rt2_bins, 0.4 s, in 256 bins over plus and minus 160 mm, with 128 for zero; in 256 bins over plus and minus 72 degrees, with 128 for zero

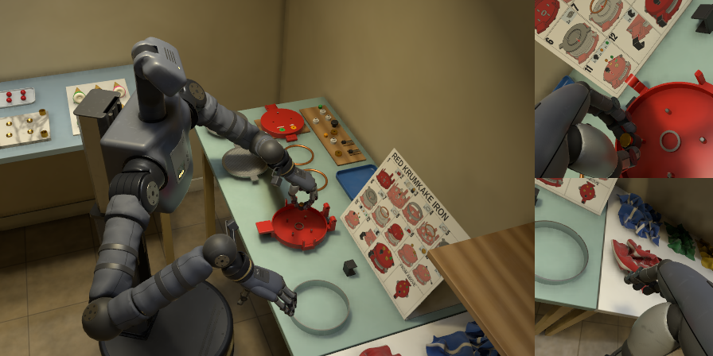R 450 -400 213, 0 0 -100, 99 17 0, 96, tips 15 -12 123, 21 106 124, 4 106 125, -13 107 122, -28 104 102. L 480 83 89, 0 1 -100, -99 -14 0, 14, tips 15 -31 124, 24 -60 125, 7 -60 125, -10 -43 56, -22 -42 50. Base. Camera 559 -1180 1295, -11 74 -66, 98 18 4

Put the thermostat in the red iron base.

0 128 128 128 128 128 128 0 128 128 128 128 128 128 128 128 128 128 128 128 128 128 128 131 105 101 128 128 128 253 128 128 128 128 128 128 128 128 128 128 128 128 128 128 128 128 128 128
